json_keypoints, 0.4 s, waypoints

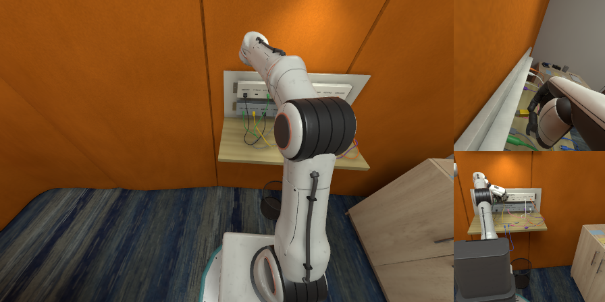R 706 -57 1041, 27 -13 -95, -14 -99 10, 0, tips 18 63 150, 25 82 160, 9 62 96, -14 59 85, -31 57 77. Base. Camera 17 161 1419, 67 4 -74, 7 -100 0
{"arm": {"points": [672.9, -41.3, 1155.0, 707.1, -47.2, 1039.7, 704.4, -66.9, 1041.6], "thumb": [17.6, 62.6, 150.3], "index": [25.1, 82.2, 159.7], "middle": [9.0, 62.0, 95.6], "ring": [-14.2, 58.7, 84.9], "little": [-30.9, 57.4, 77.1]}, "base": [0.0, 0.0, 0.000]}

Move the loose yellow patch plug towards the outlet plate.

{"arm": {"points": [686.4, -37.6, 1155.1, 720.2, -43.3, 1039.7, 717.7, -63.1, 1041.6], "thumb": [25.6, 66.6, 150.3], "index": [29.1, 65.2, 150.7], "middle": [9.0, 63.0, 94.6], "ring": [-14.2, 59.7, 83.9], "little": [-30.4, 57.4, 76.8]}, "base": [-0.1, 0.1, 0.000]}
